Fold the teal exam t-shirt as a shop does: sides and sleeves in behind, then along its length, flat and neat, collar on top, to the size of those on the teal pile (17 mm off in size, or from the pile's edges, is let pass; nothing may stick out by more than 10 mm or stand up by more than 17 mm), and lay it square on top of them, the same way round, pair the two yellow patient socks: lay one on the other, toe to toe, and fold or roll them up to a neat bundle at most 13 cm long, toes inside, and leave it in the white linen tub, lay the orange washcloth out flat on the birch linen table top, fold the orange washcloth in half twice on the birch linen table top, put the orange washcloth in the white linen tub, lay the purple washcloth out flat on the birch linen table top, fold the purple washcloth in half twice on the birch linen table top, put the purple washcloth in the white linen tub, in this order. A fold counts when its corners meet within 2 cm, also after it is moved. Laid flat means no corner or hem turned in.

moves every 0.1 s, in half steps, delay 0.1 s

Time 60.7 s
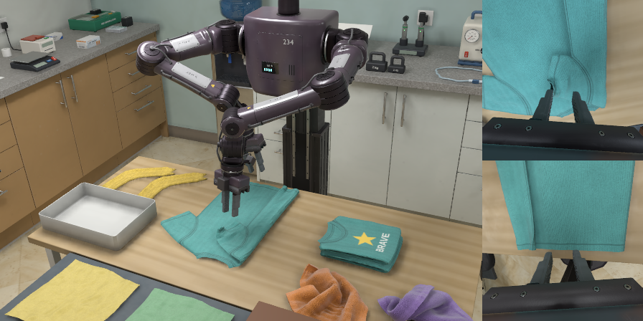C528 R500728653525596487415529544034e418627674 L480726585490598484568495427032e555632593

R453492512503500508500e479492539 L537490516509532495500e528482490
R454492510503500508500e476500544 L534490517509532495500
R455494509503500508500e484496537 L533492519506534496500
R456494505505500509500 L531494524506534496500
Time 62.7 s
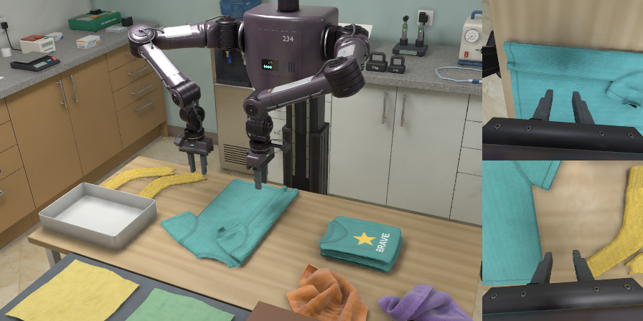C528 R450724647501600499410501543034e409619698 L504724620499600500452500412032e564622590

hold
R504500502
L502498501
R496498494502500501500e502508496 L502498510500508500500
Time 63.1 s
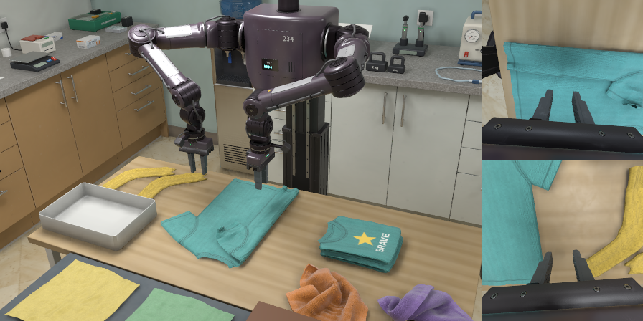C528 R451724647501600499410501543034e409619697 L504724620499600500452500412032e564622590

R484498482 L503498523500522500500
R475498472501498503500 L504500535498532499500
R473498466 L500500539498536499500
R478500466 L499504541500536500500
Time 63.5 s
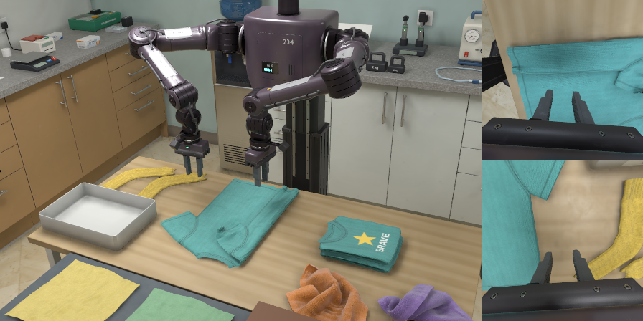C528 R447724643500600500409500542034e409620696 L505724625499600500440499420032e562623590

R480500465 L499502543500534500500
R480500465 L496504544500534500500
R483500464500498500500 L494504543500534500500e461498514
R483500464 L492506542500534500500e461496515
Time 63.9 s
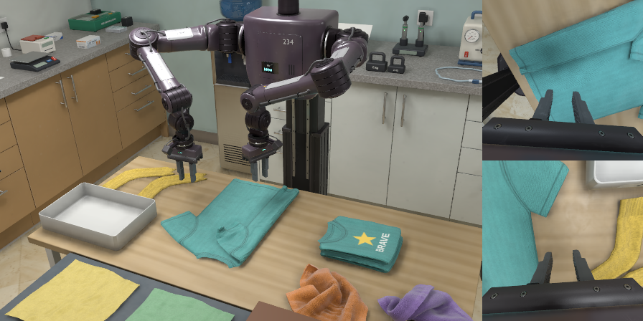C528 R441724634500600500409500542034e410620692 L503725635500600500419500442032e555623593

R483502464 L489506541500534500500
R485502465499498502500 L489506541500534500500
R487502464 L487506540500532500500
R487502466 L484508537500532500500
